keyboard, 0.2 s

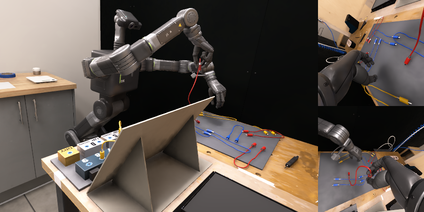R 201 89 914, -3 99 16, 99 0 17, 6, tips 15 35 124, 23 55 125, 6 57 125, -10 43 55, -22 42 51. L 352 309 1048, 19 98 8, -41 0 91, 34, tips 15 -22 125, 24 -72 126, 6 -71 126, -10 -40 66, -21 -39 60. Base. Camera 1292, 3 32 95, 100 -8 0

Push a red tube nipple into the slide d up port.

R> x6 L> x1
